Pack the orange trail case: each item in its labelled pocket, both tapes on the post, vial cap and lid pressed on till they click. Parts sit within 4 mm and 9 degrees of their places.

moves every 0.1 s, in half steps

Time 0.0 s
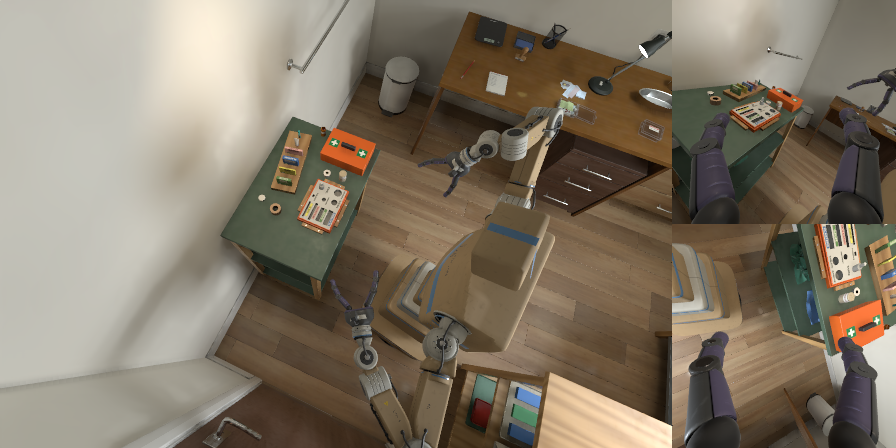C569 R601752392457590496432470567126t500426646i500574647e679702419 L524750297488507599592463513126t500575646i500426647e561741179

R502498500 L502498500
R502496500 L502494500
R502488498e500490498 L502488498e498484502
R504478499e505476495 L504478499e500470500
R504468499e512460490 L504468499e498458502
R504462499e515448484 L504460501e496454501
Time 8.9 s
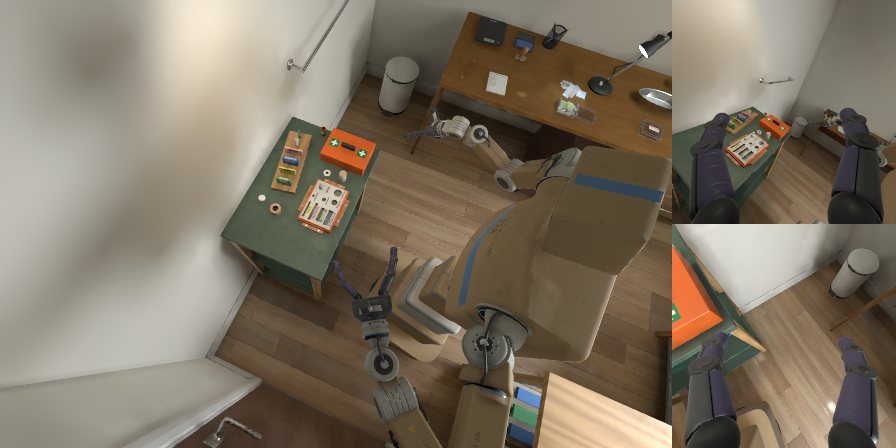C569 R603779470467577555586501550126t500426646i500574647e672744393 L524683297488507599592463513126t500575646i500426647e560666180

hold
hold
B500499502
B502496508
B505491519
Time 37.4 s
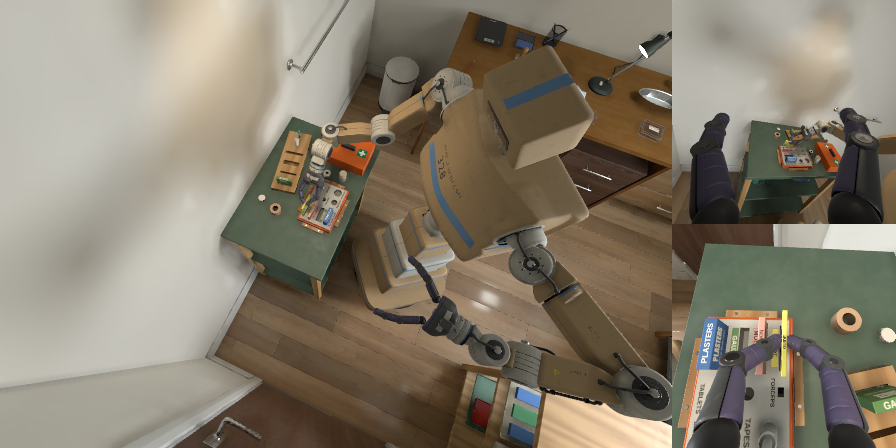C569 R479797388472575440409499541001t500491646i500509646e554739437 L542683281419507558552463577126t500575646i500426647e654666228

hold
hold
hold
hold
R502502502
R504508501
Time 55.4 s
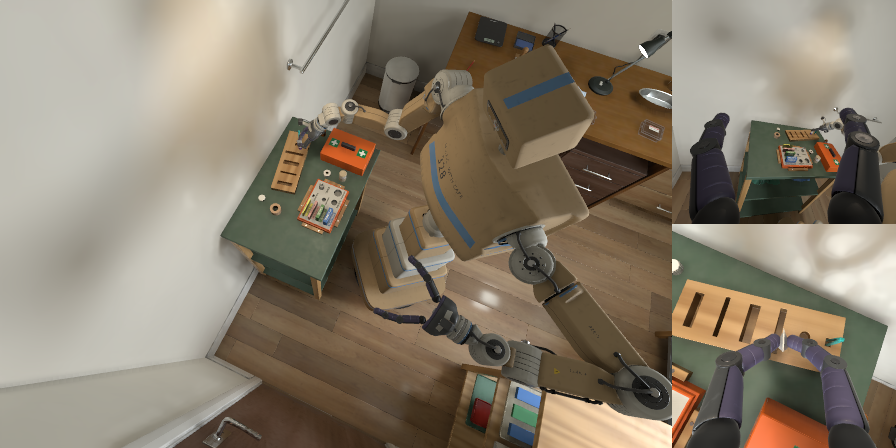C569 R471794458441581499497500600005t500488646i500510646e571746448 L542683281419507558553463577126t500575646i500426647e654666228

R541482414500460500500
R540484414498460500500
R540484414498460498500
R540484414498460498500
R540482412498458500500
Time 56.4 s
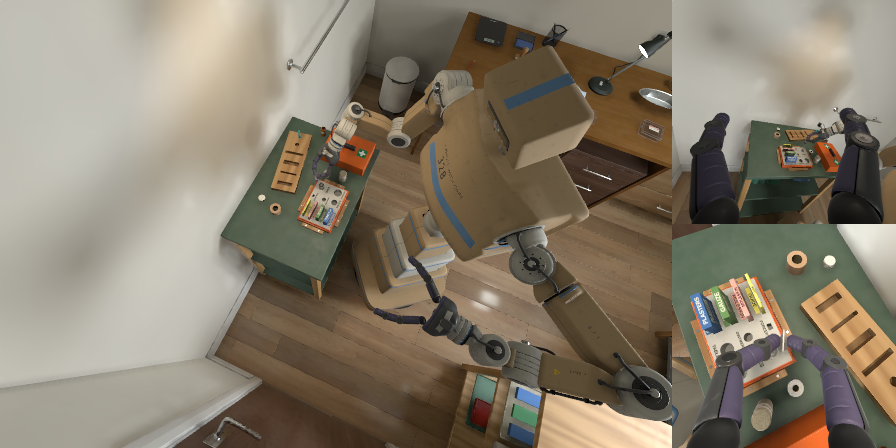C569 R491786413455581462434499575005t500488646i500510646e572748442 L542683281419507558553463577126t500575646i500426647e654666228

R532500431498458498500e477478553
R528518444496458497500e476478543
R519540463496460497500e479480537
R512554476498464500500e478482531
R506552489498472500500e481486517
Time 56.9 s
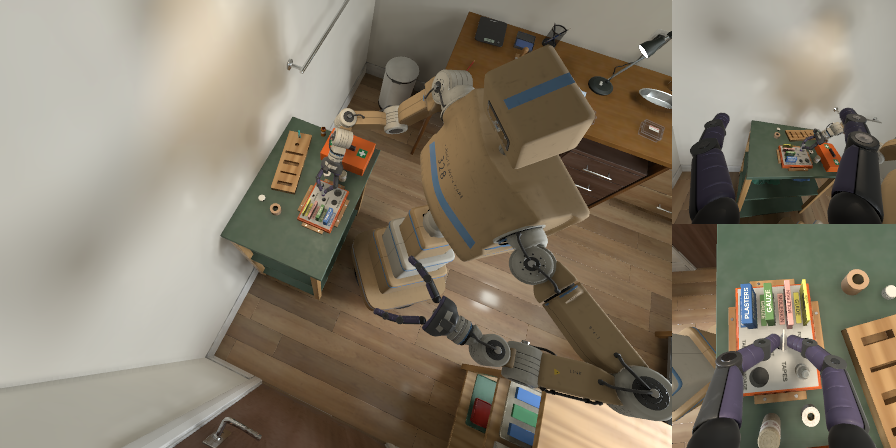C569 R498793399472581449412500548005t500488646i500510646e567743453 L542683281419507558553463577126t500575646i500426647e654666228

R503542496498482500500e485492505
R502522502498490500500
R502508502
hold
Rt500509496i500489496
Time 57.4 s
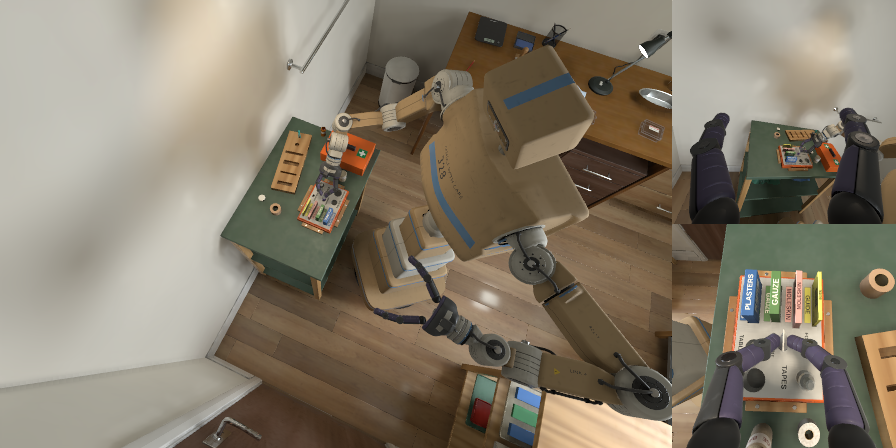C569 R498799398477581446408501540005t500488646i500510646e564742454 L542683281419507558553463577126t500575646i500426647e654666228

hold
R502502502
R502506502
R502510500
R500510500
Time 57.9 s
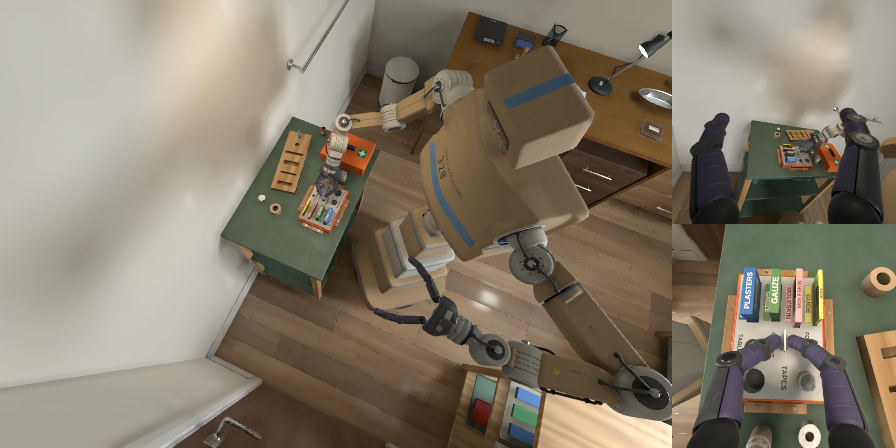C569 R498800398477581446408501540005t500489645i500511646e565742453 L542683281419507558553463577126t500575646i500426647e654666228

R500508502
R502508502
R502510502
R502510500
R502508500
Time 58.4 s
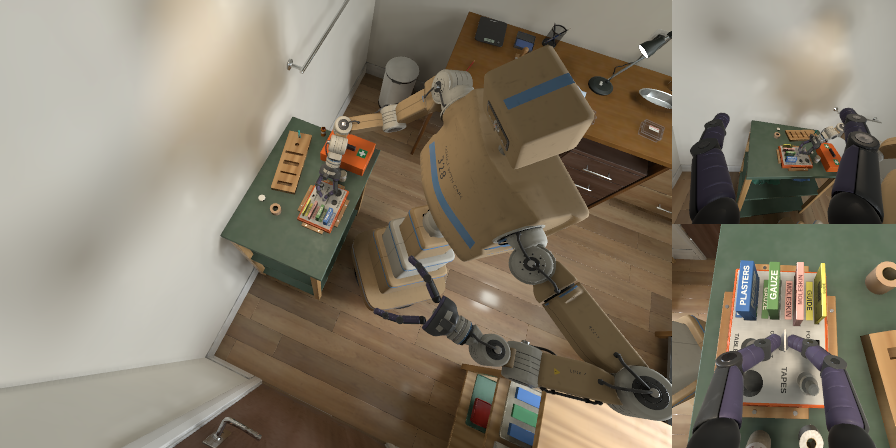C569 R498803398477581446408501540005t500489645i500511646e565742453 L542683281419507558553463577126t500575646i500426647e654666228

R502508502
R502508502
R502508502
R502506500
hold
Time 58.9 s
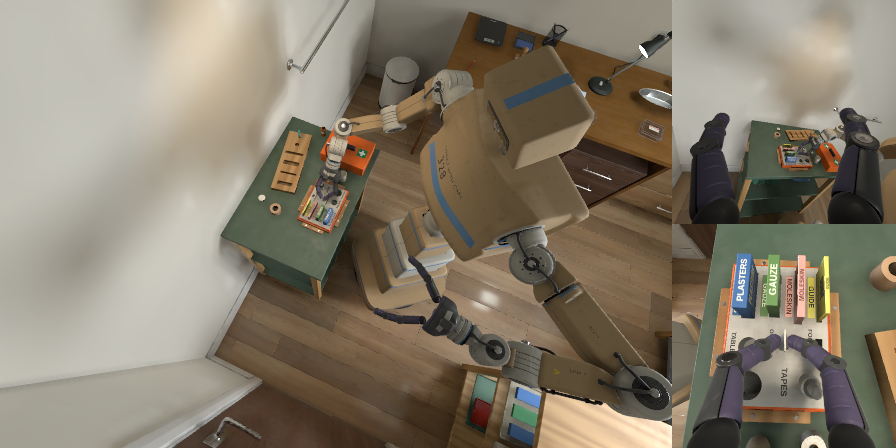C569 R498806398477581446408501540005t500489645i500511646e565742452 L542683281419507558553463577126t500575646i500426647e654666228

hold
R502496502t500507497
R502494502t500503499i500495498
Rt500499500i500501500
R502494502t500497500i500503500
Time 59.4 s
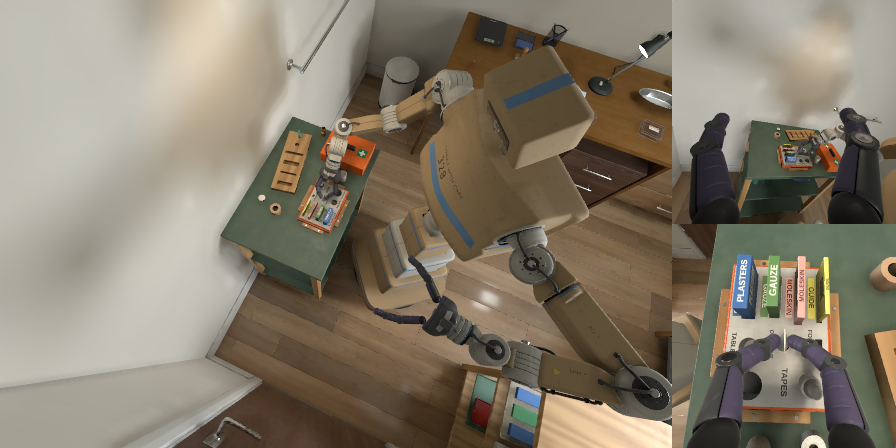C569 R498805398477581446408501540006t500488646i500511647e565742452 L542683281419507558553463577126t500575646i500426647e654666228

R502490502t500496500i500504500
R502484502
R502474502t500499500
R502464502500502500500t500499500i500502500
R501460504500510500500
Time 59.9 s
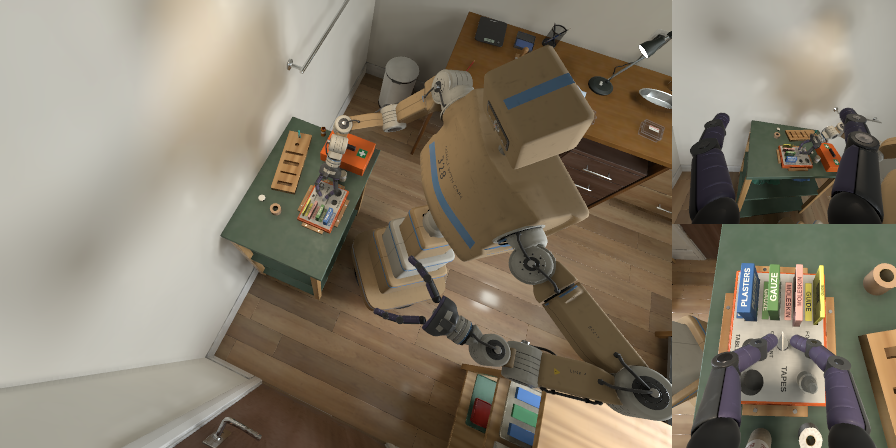C569 R498801399477581446409501540014t500485646i500515647e565742453 L542683281419507558553463577126t500575646i500426647e654666228

R501460508500518500500
R497460520498528502500
R490458535498536502500
R484464556498538502500
R477474575500538502500
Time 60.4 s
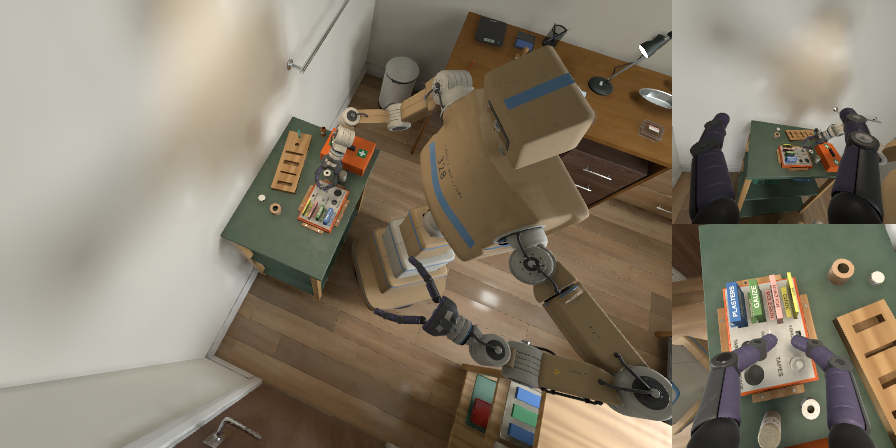C569 R495791405463580453422500562015t500484646i500516647e571743456 L542683281419507559553463577126t500575646i500426647e654666228

R472486591500538502500
R468492600500540502500
R468498600500540502500
R468502600499540504500
R469502594499538504500
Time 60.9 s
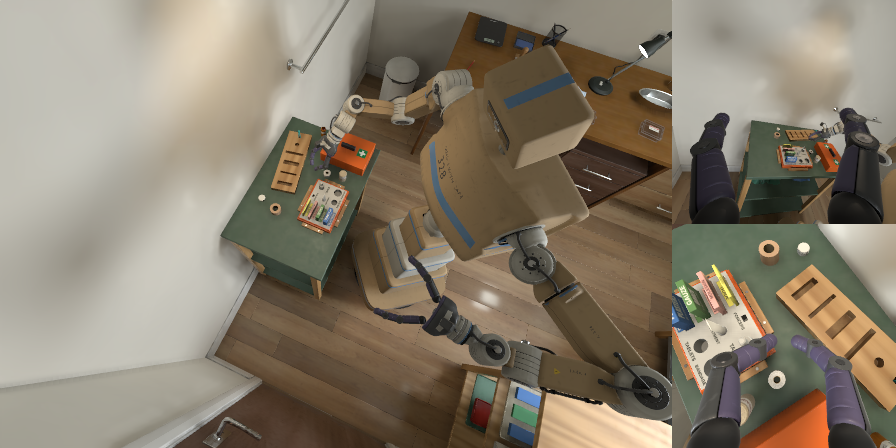C569 R486790430448579468447500585015t500484646i500516647e576742462 L542683281419507558553463577126t500575646i500426647e654666228

R469502596502540502500
R467500596502540502500
R469502596500540502500
R469502596499540504500
R469500594501540504500
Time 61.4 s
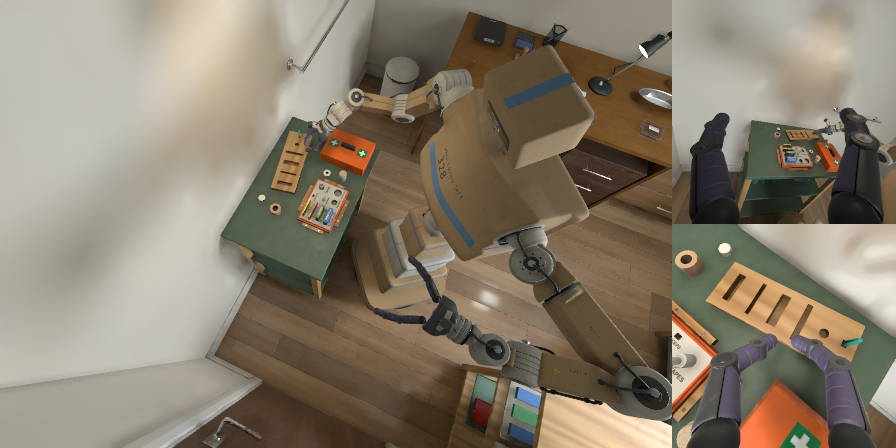C569 R478791455439578487479500598015t500484646i500516647e577741464 L542683281419507558553463577126t500575646i500426647e654666228

R467500594502540502500
R467502594502538502500
R471510586500536502500
R475514575500536502500
R483516550502530502500
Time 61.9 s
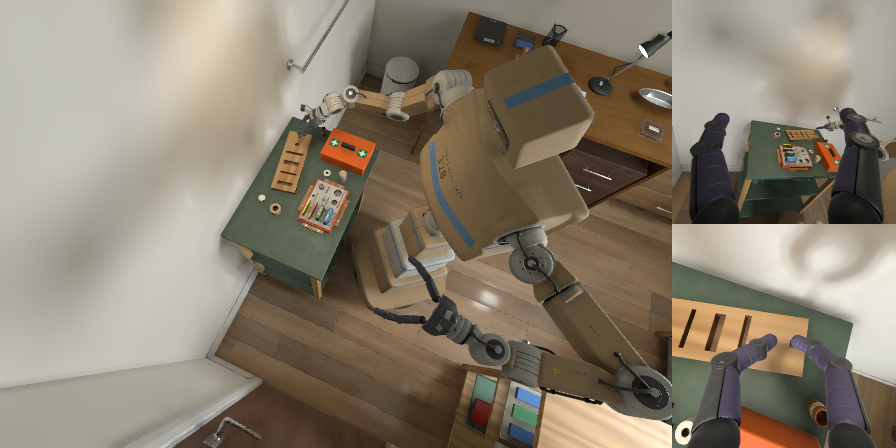C569 R469793478437577507513501599016t500484646i500516647e571739465 L542683281419507558552463577126t500575646i500426647e654666228

R492514521502520502500
R499508506502512502500
hold
hold
R502498498
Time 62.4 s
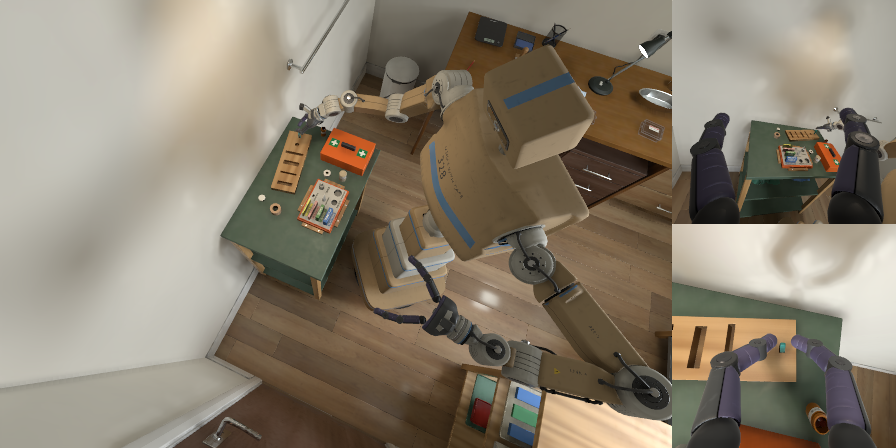C569 R468795481437576514522500597016t500484646i500516647e570740463 L542683281419507558553463577126t500575646i500426647e654666228

hold
hold
hold
R502498498
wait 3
R502508500
R500518502
R500522502
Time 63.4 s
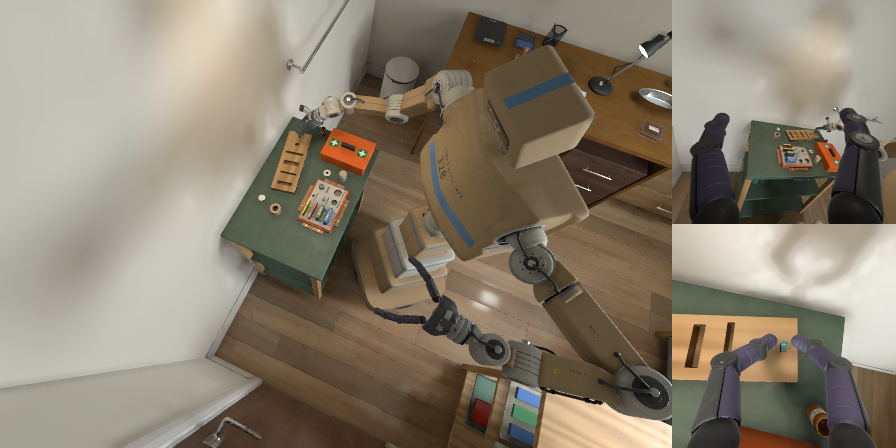C569 R468798481437576514522500597016t500484646i500516647e570740463 L542683281419507558553463577126t500575646i500426647e654666228

R502520500
R502518500
R502516500
R502508500
hold
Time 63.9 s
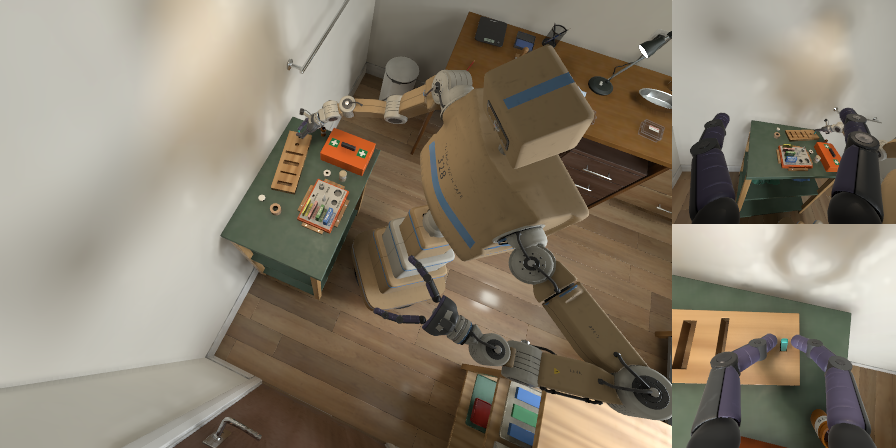C569 R468802481437576514522500597016t500484646i500516647e569740462 L542683281419507558553463577126t500575646i500426647e654666228

hold
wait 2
R500500500t500504500i500495500
R500504500
Rt500504500i500495500
Rt500504500i500495500
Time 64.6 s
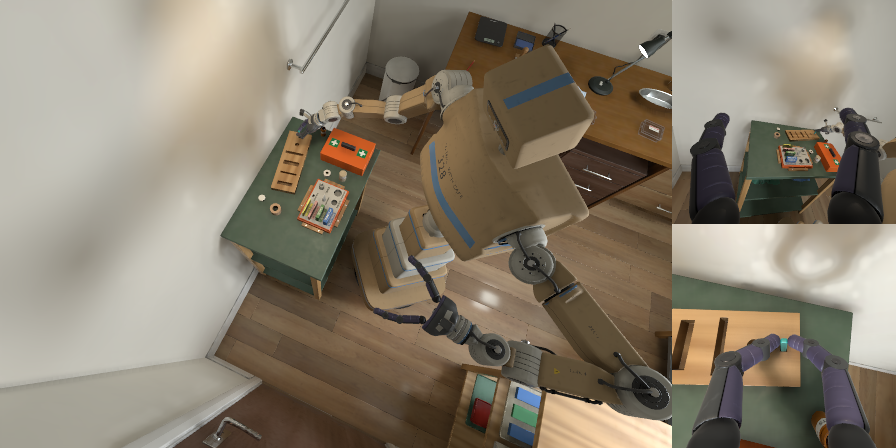C569 R468803481437576514522500597007t500488646i500512647e568740461 L542683281419507558552463577126t500575646i500426647e654666228

Rt500504500i500495500
Rt500499500i500499499
Rt500502499i500494497
Rt500506497i500489495
Rt500509496i500488494
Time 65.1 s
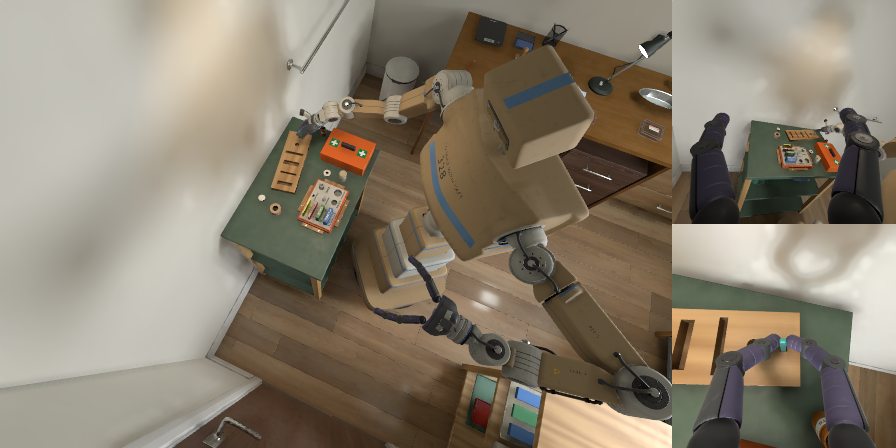C569 R468803481437576514522500597004t500489646i500509646e568740461 L542683281419507558552463577126t500575646i500426647e654666228

R502496500i500489495
R502490500i500489495
R502484500
R502474502e502494511
R502468500500496500500
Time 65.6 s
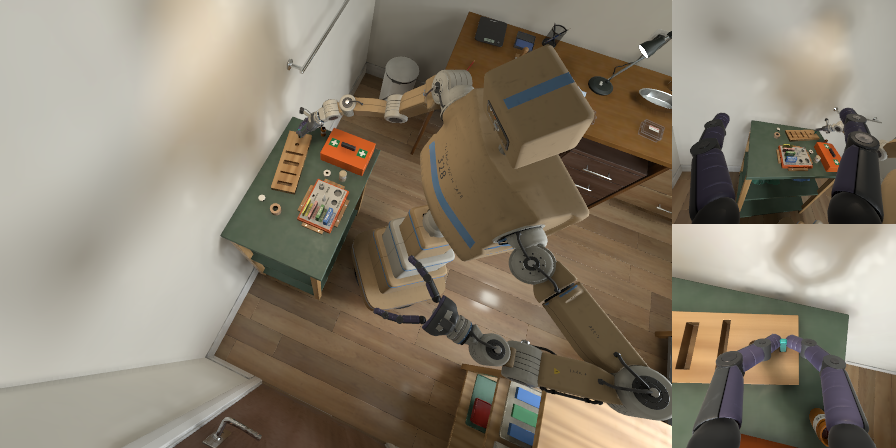C569 R468800481437576514522500598003t500489645i500509646e569740462 L542683281419507558553464577126t500575646i500426647e654666228

R504468490500486500500
R508472479500476500500
R515476450500466500500
R522482421500458500500
R525490403498454500500
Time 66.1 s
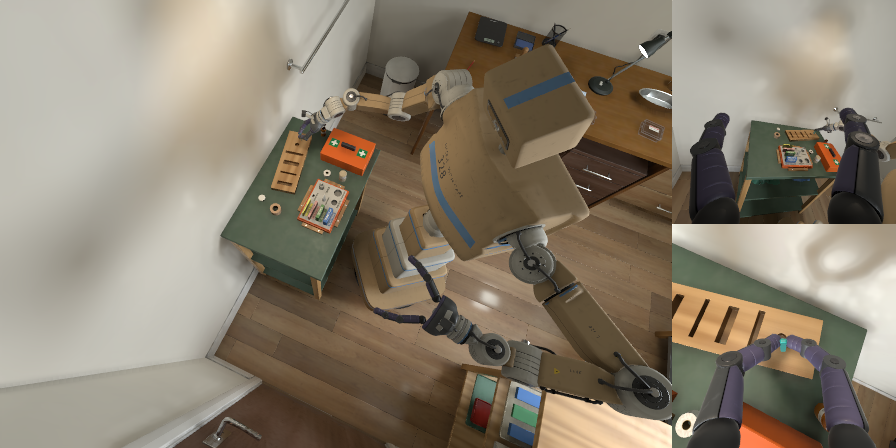C569 R471794469436576498496499600003t500489645i500509646e573740465 L542683281419507558553463577126t500575646i500426647e654666228

R526494397498452500500
R525496395498450500500
R527498395500450500500
R525496395498448500500
R525496395498448500500e478494498
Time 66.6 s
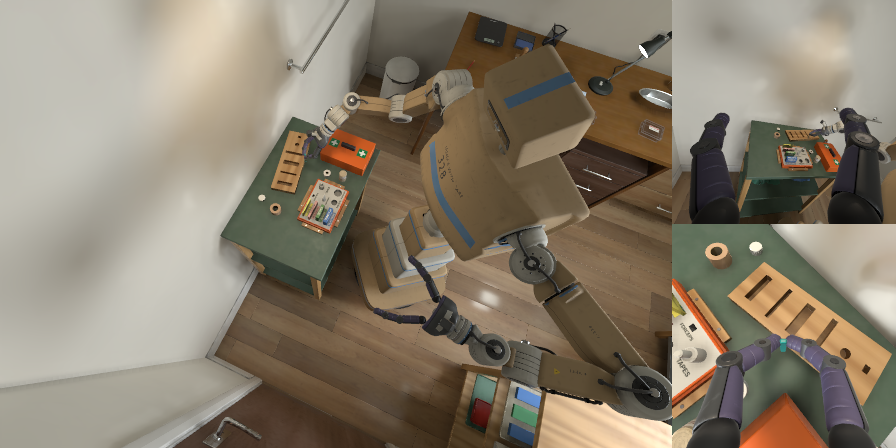C569 R477794441443577471454499589003t500489645i500509646e573741463 L542683281419507558553463577126t500575646i500426647e654666228

R524496397498450500500
R524496397498450500500
R524496397498450498500
R524498397500452498500
R523502403500454500500
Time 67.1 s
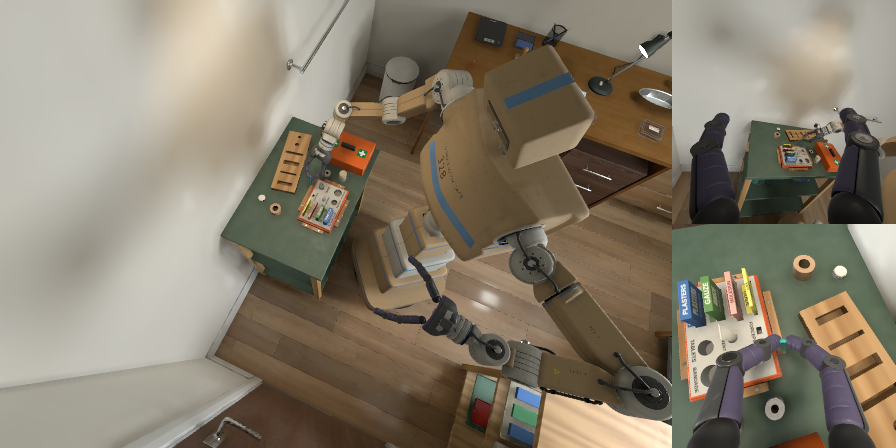C569 R484794414461577450421500561003t500489645i500509646e565739459 L542683281419507558552463577126t500575646i500426647e654666228

R521508414498456500500
R514512442498464500500
R507514473498474500500
R503508492500484500500
R502502500
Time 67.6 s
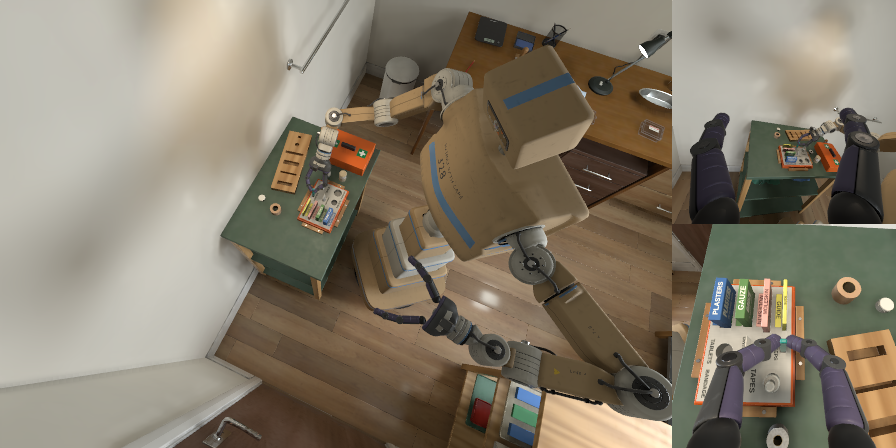C569 R486797403474577441408500540003t500489645i500509646e557737455 L542683281419507558552463577126t500575646i500426647e654666228

hold
hold
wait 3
R501498504
hold
hold
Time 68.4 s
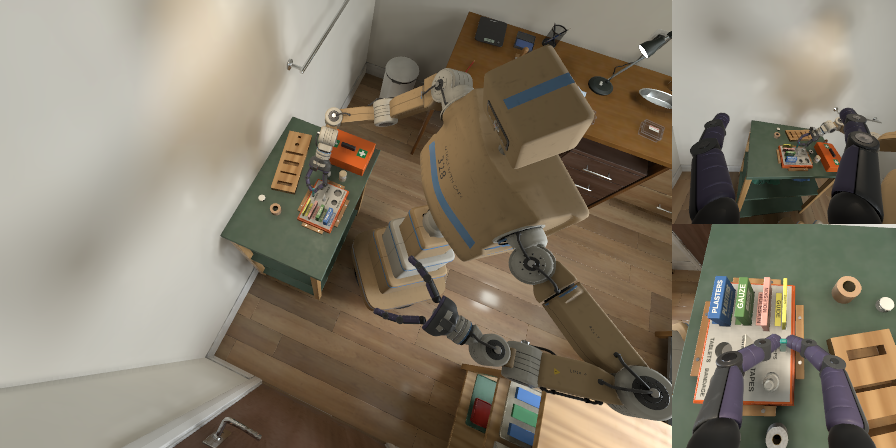C569 R486797403474577441408500540003t500489645i500509646e556736455 L542683281419507558553463577126t500575646i500426647e654666228

hold
R500498500498500500500
R500498500496500497500
R500500500497500495500
R500504500
R502506500
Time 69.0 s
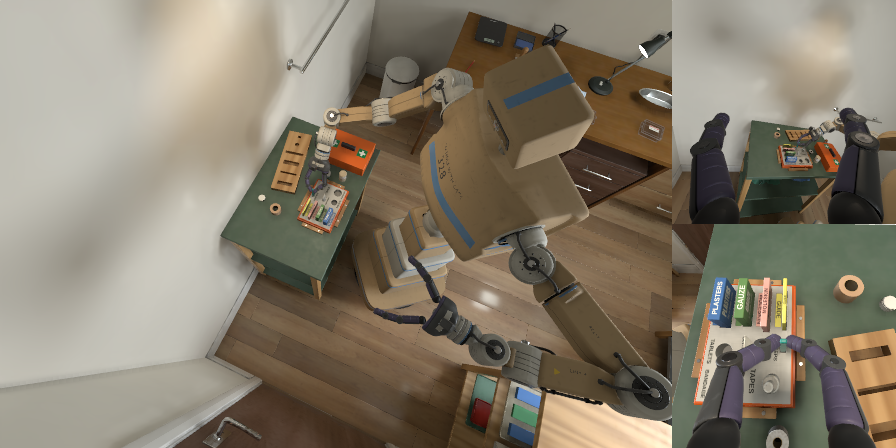C569 R486798403476576440408503540003t500489645i500509646e555735454 L542683281419507558552463577126t500575646i500426647e654666228

R502508502t500509496i500490496
R502508502
R502508500
R502508500
R502510502
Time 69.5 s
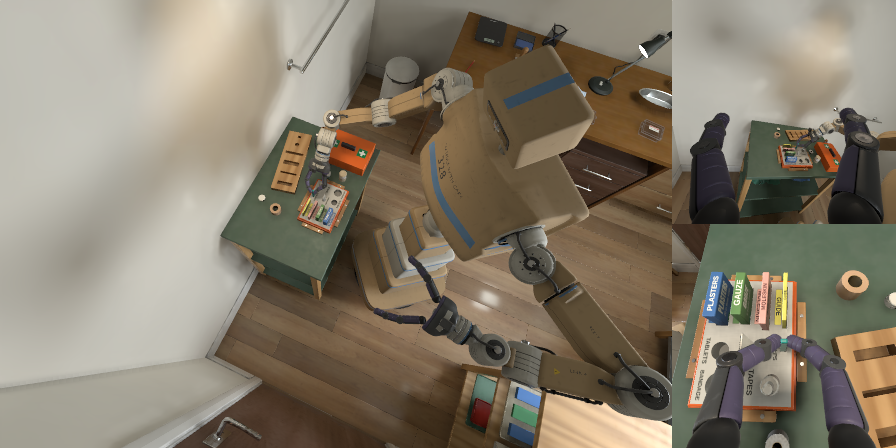C569 R486801403476576440408503540003t500490645i500509646e554736453 L542683281419507558552463577126t500575646i500426647e654666228

R502508502
R502510500
R502510500
R502508500
R504506503
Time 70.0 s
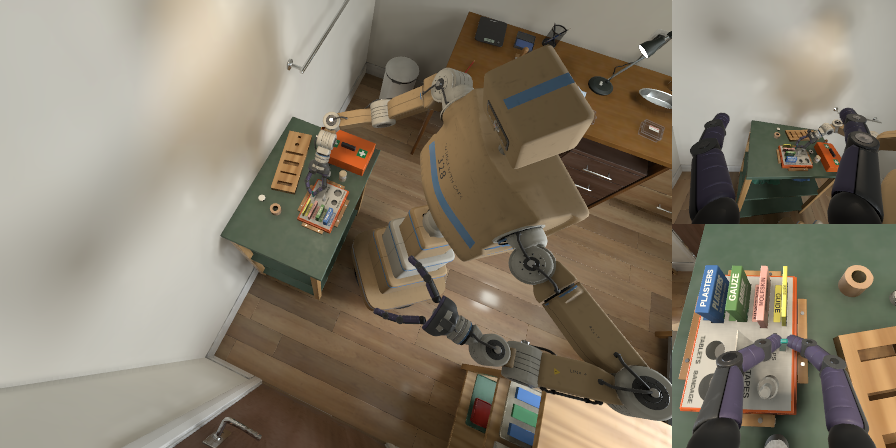C569 R486804403476576440408503540003t500490645i500509646e554736453 L542683281419507558553463577126t500575646i500426647e654666228

hold
hold
R502498500
hold
Rt500504498i500494498
R502496502t500499500i500499500
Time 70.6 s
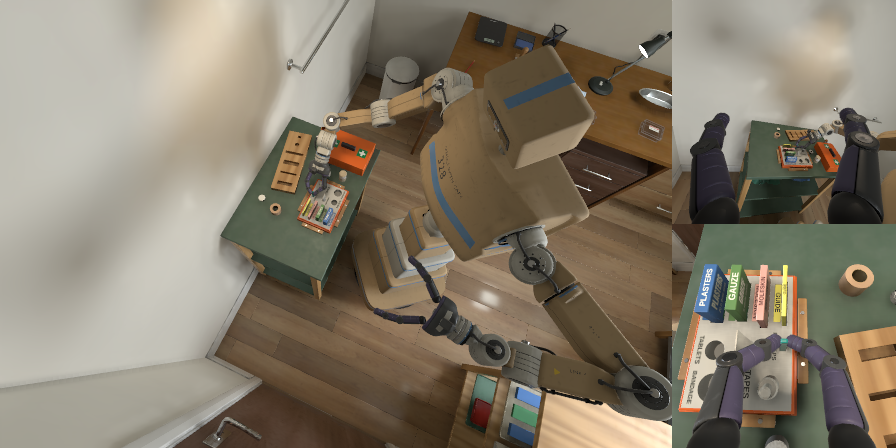C569 R486804403476576440409503540004t500489645i500510646e554736452 L542683281419507558553463577126t500575646i500426647e654666228

R502494502t500498500i500502500
Rt500497500i500504500
R502492500
R502488500t500498500
R502478500i500502500
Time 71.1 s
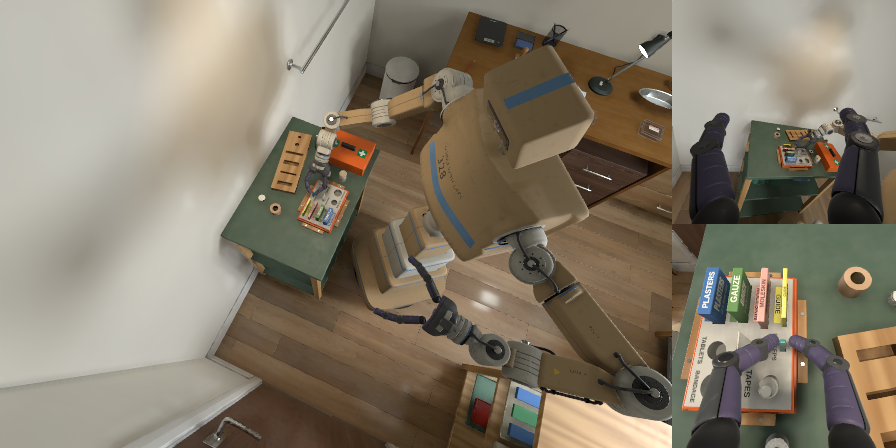C569 R486802403476576440409503540011t500486645i500513646e554736453 L542683281419507558553463577126t500575646i500426647e654666228

R502468502i500502500
R503464505500506500500t500499501
R504468513500520500500
R508476534502534498500
R513482567502546498500t500499500
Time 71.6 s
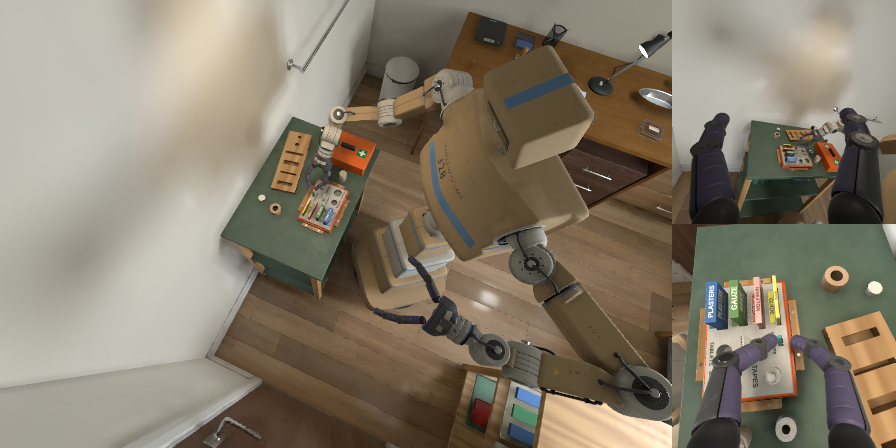C569 R487795408467577446417503555014t500484646i500515646e561739456 L542683281419507559553463577126t500575646i500426647e654666228

R516488592500552498500
R517494600500556498500
R517500600500558498500
R517502600502560498500
R517502602502560498500
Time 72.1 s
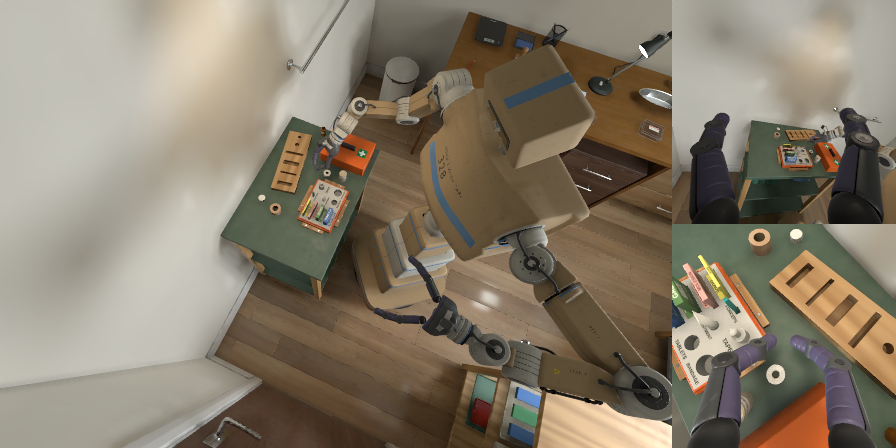C569 R490795434447579469455504589015t500484646i500515647e580743463 L542683281419507558553463577126t500575646i500426647e654666228

R515500600502558498500
R515502600502558498500
R515502602502560498500
R515502600502560498500
R513500598502558498500
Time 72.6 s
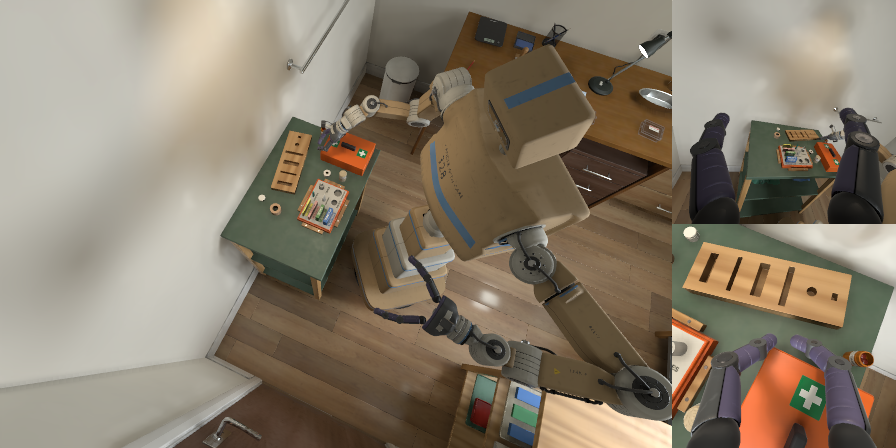C569 R493796460440580500504503600015t500484646i500515647e592745462 L542683281419507558553463577126t500575646i500426647e654666228

R513502600502558498500
R512502604504558499500e506500501
R513506598505556497500e497496508
R512512592503556496500e488494512
R507516564502546498500
